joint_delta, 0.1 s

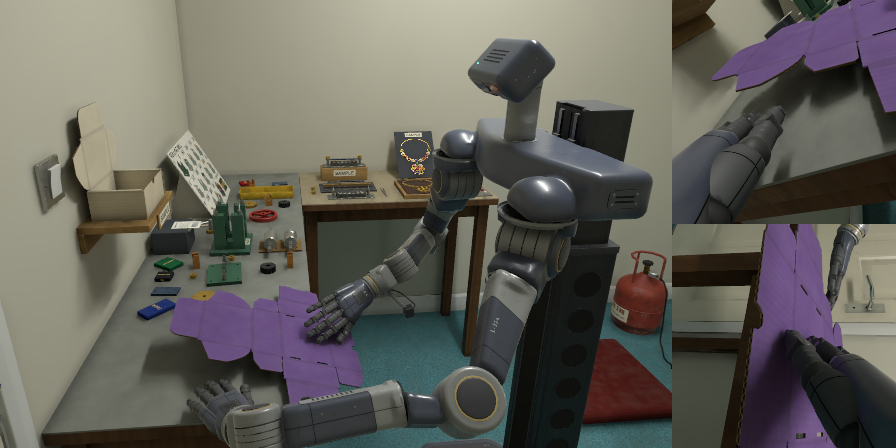R joints 84 37 -136 122 -28 -46 5, 424 -82 786, 73 -24 -64, 44 88 17, 29, tips 55 104 74, 27 144 97, 4 153 101, -18 145 97, -40 121 88. L joints 45 60 -61 45 106 -72 -83, 610 260 784, 15 -31 -94, -41 85 -34, 30, tips 55 -104 74, 27 -144 97, 5 -153 102, -18 -145 98, -39 -121 88. Torso joints 488. Base. Camera 492 1001 1466, -8 -93 -36, -100 9 0

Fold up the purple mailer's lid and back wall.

R515489464487404500515501t500500500i500500500r500500500l500502498 L481496506495501506495499t500501500i500500500m500500500r500500499l499498498 B500500500
